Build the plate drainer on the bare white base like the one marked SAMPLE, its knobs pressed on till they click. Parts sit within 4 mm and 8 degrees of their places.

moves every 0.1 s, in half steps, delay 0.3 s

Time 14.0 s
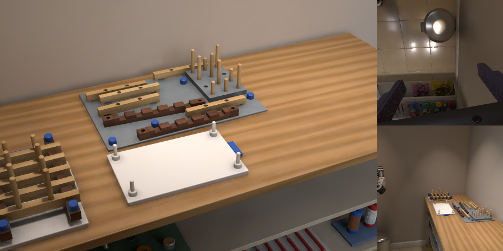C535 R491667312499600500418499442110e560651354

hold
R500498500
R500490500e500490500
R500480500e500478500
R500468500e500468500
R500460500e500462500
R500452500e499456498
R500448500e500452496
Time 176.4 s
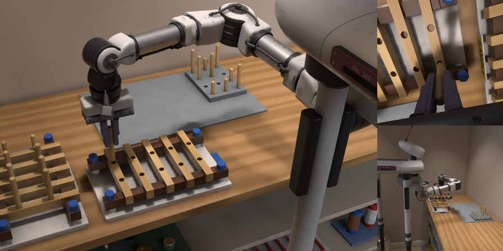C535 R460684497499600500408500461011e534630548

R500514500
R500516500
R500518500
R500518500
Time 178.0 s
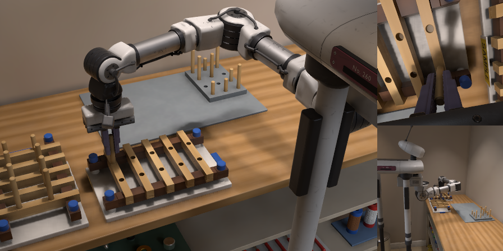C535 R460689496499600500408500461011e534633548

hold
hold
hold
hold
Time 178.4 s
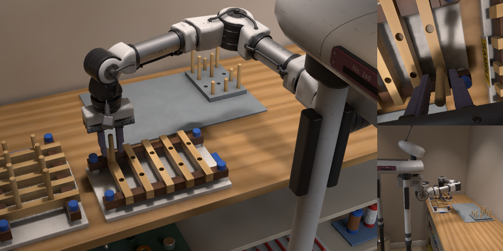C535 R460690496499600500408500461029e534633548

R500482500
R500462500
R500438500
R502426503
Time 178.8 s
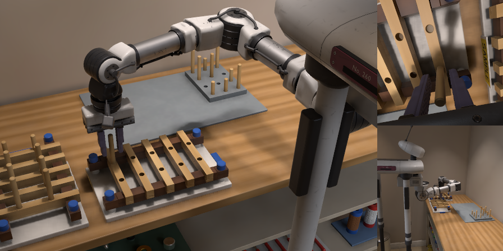C535 R460690496499600500408500461029e534633548

R516432521
R532448542
R550474566
R565492582
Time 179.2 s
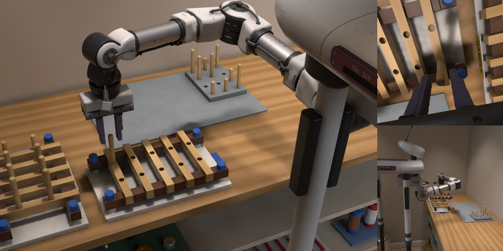C535 R460679497499600500408500461029e535627548

R571504592
R571508592
R570508590
R570508590
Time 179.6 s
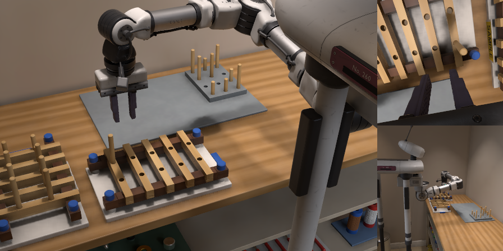C535 R470672509499600501408500461029e547625555

R571508592
R571508592e591524520
R570508590e590522514
R570508590
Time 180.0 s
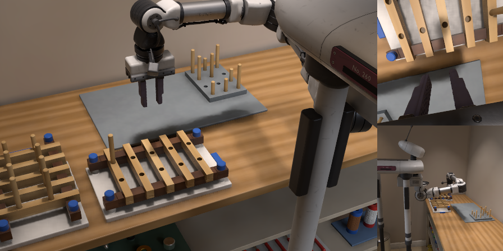C535 R485673527499600501408499461029e567627563

R570506590
R570506590
R570508590
R571508592e580484487
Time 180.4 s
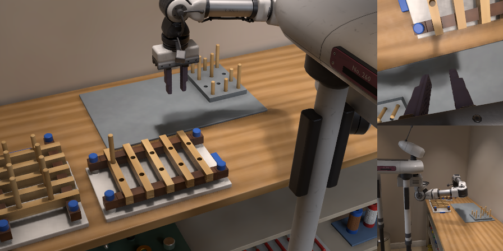C535 R499675546499600500408500461029e587631566

R571508592e575474483
R571506592e566490484
R570508590
R570508590
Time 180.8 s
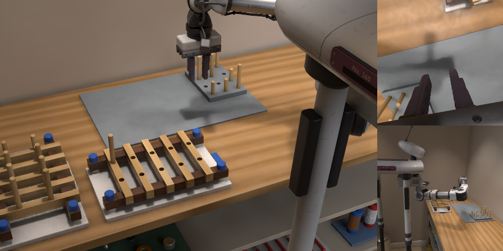C535 R514677565500600500408500460029e604632564

R570508590
R569508589
R561512580
R552516566
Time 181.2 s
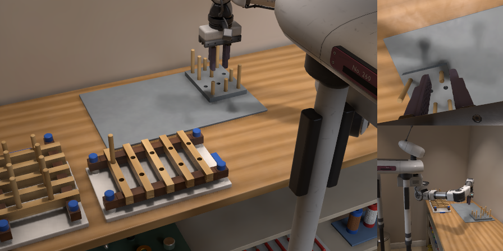C535 R529678584500600500408500461029e616632561

R533520543
R517520522
R505512508
R501504502
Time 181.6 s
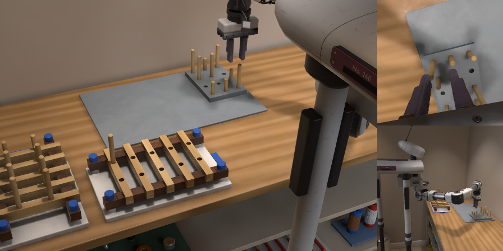C535 R542680600500600500408500460029e622634559

hold
hold
hold
R500524500
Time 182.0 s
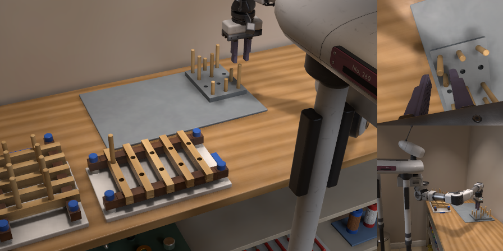C535 R544683603500600501408500461029e623636559

R500548500
R500564500
R500562500
R499550498
R500532500
